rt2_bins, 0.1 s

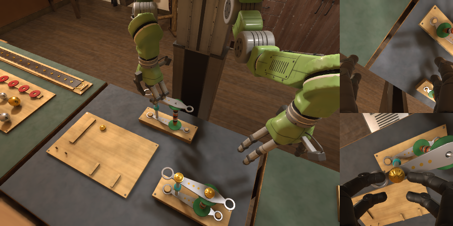R 351 -23 1032, 0 0 -100, 35 94 0, 32, tips 19 -24 131, 18 24 131, -18 24 131, -18 -24 130. L 422 395 1081, 0 0 -100, 59 -81 0, 126, tips 18 74 147, 18 -74 147, -18 -74 147, -18 74 147. Base. Camera 768 258 1540, -57 -28 -77, -45 89 1

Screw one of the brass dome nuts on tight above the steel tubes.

0 128 131 128 129 128 173 190 128 128 128 128 128 128 128 128 128 128 128 128 128 128 128 128 128 128 0 128 128 128 128 128 128 128 128 128 128 128 128 128 128 128
